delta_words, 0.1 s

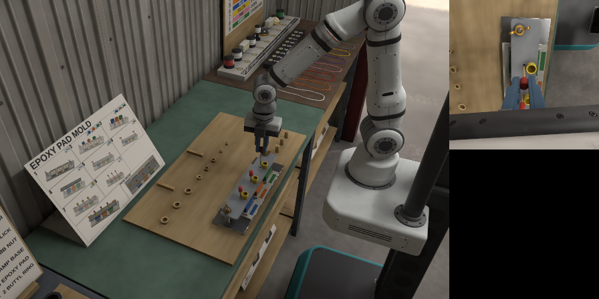R 118 836 1047, 0 100 0, 95 -1 -32, 12. Base. Camera 986, 0 63 78, 100 0 0

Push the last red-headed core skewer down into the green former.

R down 6 close 4 B500500500
